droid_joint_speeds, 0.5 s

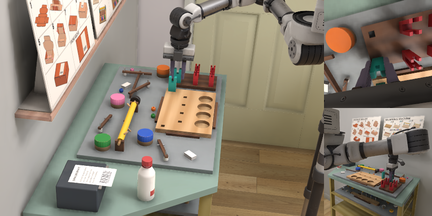R joints 62 103 -95 115 -80 80 -48, 683 -36 56, 0 0 -100, -98 -17 0, 27. Torso joints 616. Base. Camera 226 1707 953, 24 -83 -50, -95 -31 4

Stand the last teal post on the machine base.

[-0.03, 0.15, 0.23, -0.02, 0.23, 0.14, 0.04, 0.99, 0.000, 0.000, 0.000, 0.000]
